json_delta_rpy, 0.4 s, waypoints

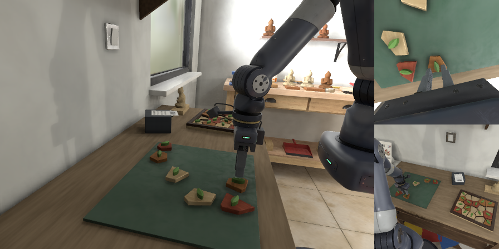R 422 229 60, 0 0 -100, 9 -100 0, 24. Base. Camera 424 788 344, 24 -92 -30, -96 -26 5

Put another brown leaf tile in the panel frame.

{"arm": {"position": {"x": -1.2, "y": -0.1, "z": -23.7}}}
